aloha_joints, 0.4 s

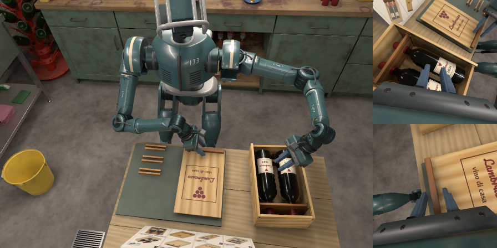R joints 47 10 -66 108 -124 82 -9, 344 116 44, 0 51 -86, 100 0 0, 38. L joints 75 79 -70 81 -61 84 -70, 462 430 165, 17 -54 -83, -95 -32 1, 26. Torso joints 330. Base. Camera 1056 194 1158, -60 -12 -79, -13 99 -5
[1.310, 1.375, -1.215, 1.412, -1.069, 1.464, -1.222, 0.23, 0.826, 0.177, -1.158, 1.880, -2.163, 1.435, -0.151, 0.35, 0.330, 0.000, 0.000, 0.000]

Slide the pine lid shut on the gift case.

[1.309, 1.376, -1.215, 1.412, -1.069, 1.463, -1.222, 0.23, 0.826, 0.178, -1.158, 1.881, -2.163, 1.436, -0.150, 0.00, 0.330, 0.000, 0.000, 0.000]
